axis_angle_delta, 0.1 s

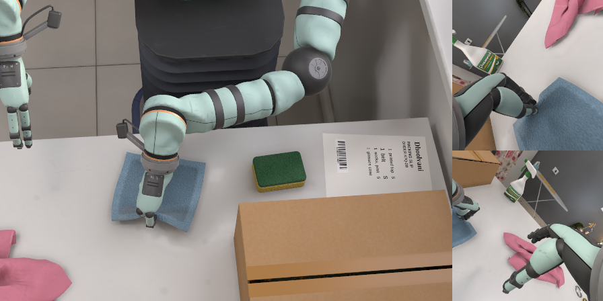R 446 -340 253, 0 0 -100, 100 0 0, 81, tips 13 -10 103, 18 89 104, 3 90 105. L 538 -153 41, -1 0 -100, -97 25 1, 0, tips 11 -31 105, 16 -42 105, 4 -42 105. Camera 1117 -129 1305, -48 9 -87, 10 99 5

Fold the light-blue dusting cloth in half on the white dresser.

right position: 0.0 0.0 0.0; rotation: -0.75 -0.65 -0.07 0.1
left position: -0.3 0.0 0.7; rotation: -0.39 -0.92 -0.04 1.9; thumb: 0.3 -2.0 -0.7; index: 0.0 0.9 -0.4; middle: 0.0 0.4 -0.2
